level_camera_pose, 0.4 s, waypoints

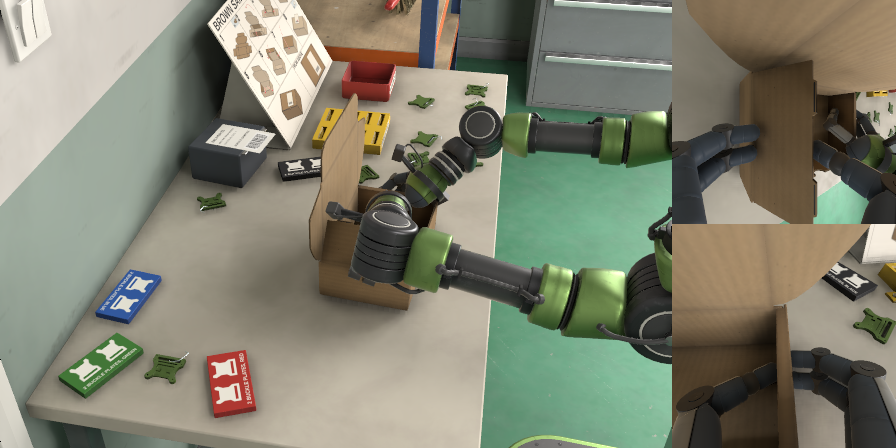R 64 848 1177, -71 66 25, 27 -7 96, 5, tips 0 -12 129, 12 11 130, -12 10 130. L 44 773 976, -15 81 56, 33 -50 80, 47, tips 0 32 129, 12 -31 131, -12 -33 131. Base. Camera 868, -1 60 80, 100 1 0
R516712544429566525527493596005t500500500i500500500m500500500 L511693494485581556533450580047t500500500i500500500m500500500 B500500500

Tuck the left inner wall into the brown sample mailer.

R516713544428564526528492596000t500503499i500496499m500496498 L510690491486578561532445578045i500501499m500506499
